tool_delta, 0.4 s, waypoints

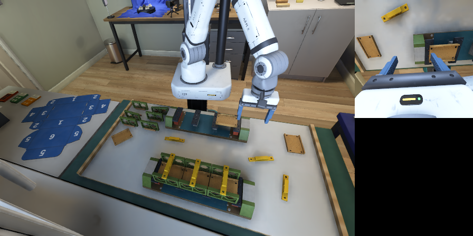R 247 489 447, -1 100 -1, -96 0 28, 90. Camera 599, -7 72 70, 100 10 0

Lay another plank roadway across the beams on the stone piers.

R515342547501499496500
